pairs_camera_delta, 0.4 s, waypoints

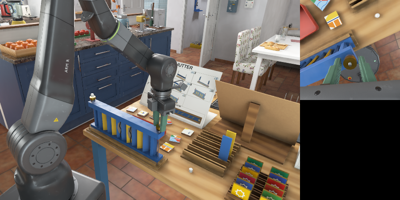R 35 94 814, -3 89 45, 51 40 -76, 35. Base. Camera 1429, 3 -89 -45

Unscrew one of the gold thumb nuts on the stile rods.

position x=+0 y=+0 z=+0 rotation rx=-0.2 ry=+6.4 rz=+3.3 grip=+1 | base forward=+0 left=+0 turn_left=+0.0
